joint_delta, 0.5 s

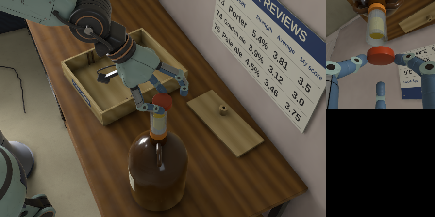R joints 32 -6 114 -1 31 -50, 410 -269 411, 45 -36 -82, 87 40 30, 55, tips 0 -33 147, 29 16 147, -35 20 146. Torso joints 284. Base. Camera 74 -729 1042, 38 53 -76, 83 -56 2

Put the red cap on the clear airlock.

R506495523498484503485t500505499i495493498m499500501
